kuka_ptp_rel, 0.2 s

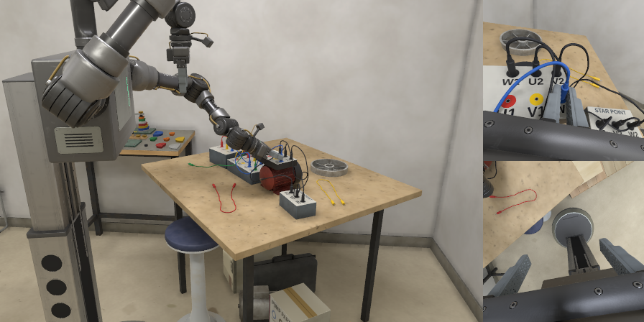R joints 138 -4 -87 109 -69 44 -147, 309 54 524, 0 0 -100, 0 -100 0, 110. L joints 73 45 -114 95 9 -58 -75, 683 338 178, 88 15 -45, 17 -98 0, 11. Torso joints 848. Base. Camera 366 -1183 709, 10 94 -34, 99 -10 0

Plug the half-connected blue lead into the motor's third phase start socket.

R: PTP_REL {A1 -0.05, A2 -0.08, A3 -0.27, A4 -0.35, A5 -0.03, A6 0.05, A7 -0.40}
L: PTP_REL {A1 -0.29, A2 -0.30, A3 0.05, A4 -0.76, A5 0.04, A6 0.43, A7 0.08}
L: GRIP(0.5)
